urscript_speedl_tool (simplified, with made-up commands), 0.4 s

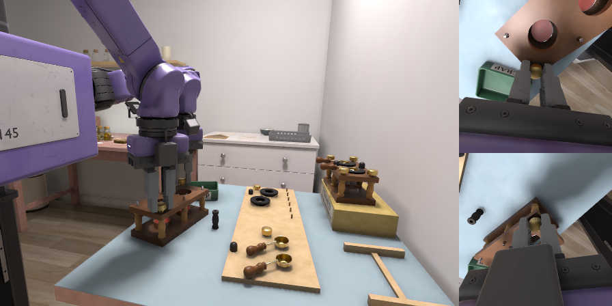R -122 181 429, 0 100 0, -82 0 -57, 18. L -111 180 579, 0 100 0, -97 0 -25, 18. Base. Camera 263, 0 20 98, 100 -2 0

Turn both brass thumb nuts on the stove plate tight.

right: speedl(in_tool([0.001, -0.001, 0.000, 0.01, -0.01, 0.00]), a=5)
right: rq_move(165)
left: speedl(in_tool([0.000, 0.000, 0.000, 0.00, 0.00, 0.01]), a=5)
left: rq_move(164)
set_base([0.000, 0.000, 0.000])
